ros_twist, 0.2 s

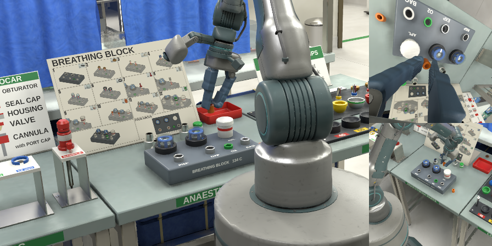R 546 -32 147, -3 31 -95, -11 94 31, 17. Base. Camera -941 559 673, 89 -31 -34, -35 -93 -6

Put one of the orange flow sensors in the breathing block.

twist: {linear: {x: -0.232, y: 0.114, z: -0.061}, angular: {x: 0.00, y: 0.00, z: 0.00}}
gripper: {position: 0.014}
cmd_vel: {linear: {x: 0.000, y: 0.000}, angular: {z: 0.00}}
